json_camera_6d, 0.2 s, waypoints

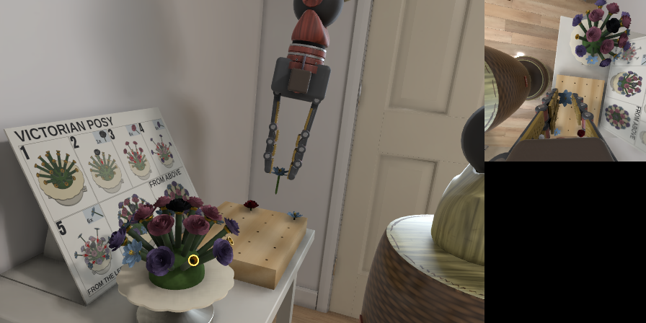R 71 4 689, -20 96 17, -96 -23 14, 29. Base. Camera 390, 7 -97 -25
{"arm": {"position": [0.071, 0.004, 0.689], "rotation": [-0.176, 0.137, -0.975, -0.964, -0.225, 0.143], "gripper": 0.029}, "base": [0.000, 0.000, 0.000]}

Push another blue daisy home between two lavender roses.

{"arm": {"position": [0.043, -0.034, 0.596], "rotation": [0.000, 0.340, -0.940, -0.975, -0.210, -0.076], "gripper": 0.025}, "base": [0.000, 0.000, 0.000]}
